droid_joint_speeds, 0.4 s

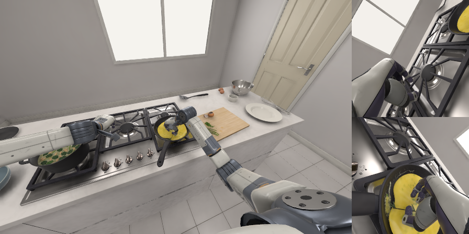R joints 31 18 -15 92 -147 81 170, 624 -192 61, 0 0 -100, 89 46 0, 11, tips 17 28 106, 18 65 107, 6 44 73, -10 40 65, -21 39 59. L joints 97 39 -111 103 32 -46 62, 661 125 170, 39 12 -91, -82 49 -29, 12, tips 15 -27 124, 15 -66 125, 6 -43 74, -10 -40 66, -21 -39 60. Torso joints 807. Base. Camera 130 -31 613, 72 -28 -63, -37 -93 0

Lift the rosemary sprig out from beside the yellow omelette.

[0.27, 0.14, 0.07, -0.50, 0.45, -0.04, -0.65, 0.90, 0.000, 0.000, 0.000, 0.000, 0.000, 0.000, 0.000, -0.002, 0.000, 0.002, 0.000, -0.002, -0.003, 0.000, -0.001, 0.00, 0.00, 0.00, 0.00, 0.00, 0.00, 0.00, 0.87, 0.000, 0.000, 0.000, 0.000, 0.000, 0.000, 0.000, 0.000, 0.000, 0.000, 0.000, 0.000, 0.000, 0.000, 0.000, 0.000, 0.000, 0.000, 0.000]
